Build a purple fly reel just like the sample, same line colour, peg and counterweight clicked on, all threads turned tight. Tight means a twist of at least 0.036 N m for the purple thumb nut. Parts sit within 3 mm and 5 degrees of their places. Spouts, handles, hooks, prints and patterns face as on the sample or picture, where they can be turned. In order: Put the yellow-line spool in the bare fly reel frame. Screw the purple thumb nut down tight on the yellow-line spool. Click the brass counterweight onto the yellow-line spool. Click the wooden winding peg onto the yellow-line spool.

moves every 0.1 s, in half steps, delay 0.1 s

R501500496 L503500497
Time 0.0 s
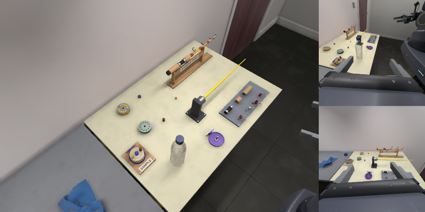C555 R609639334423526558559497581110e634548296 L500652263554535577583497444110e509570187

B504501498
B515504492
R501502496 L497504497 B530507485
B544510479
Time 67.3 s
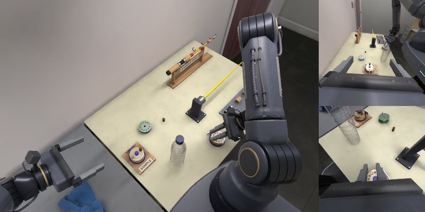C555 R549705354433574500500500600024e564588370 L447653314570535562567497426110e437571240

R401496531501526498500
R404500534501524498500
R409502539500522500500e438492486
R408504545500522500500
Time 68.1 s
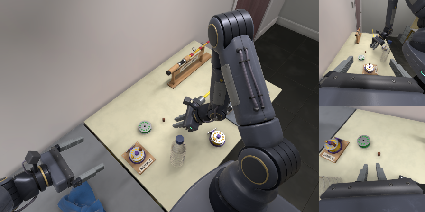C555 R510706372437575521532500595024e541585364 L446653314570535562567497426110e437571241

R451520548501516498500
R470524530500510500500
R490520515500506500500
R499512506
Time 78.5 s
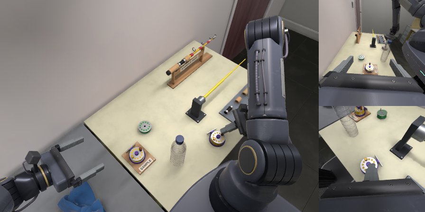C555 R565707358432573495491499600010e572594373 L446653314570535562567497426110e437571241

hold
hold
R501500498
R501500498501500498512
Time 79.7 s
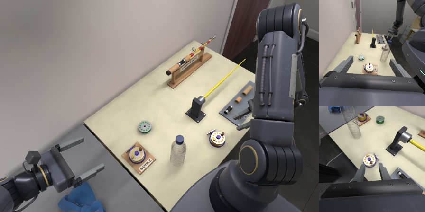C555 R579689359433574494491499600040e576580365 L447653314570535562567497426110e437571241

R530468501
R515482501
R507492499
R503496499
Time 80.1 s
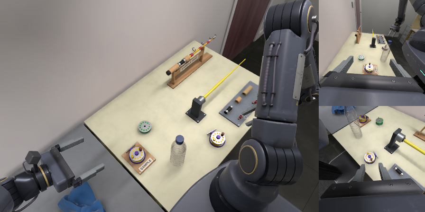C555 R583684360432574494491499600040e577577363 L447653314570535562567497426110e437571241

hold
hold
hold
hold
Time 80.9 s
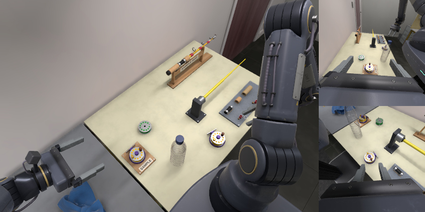C555 R583684360432573494491499600040e577577363 L447653314570535562567497426110e437571241

done
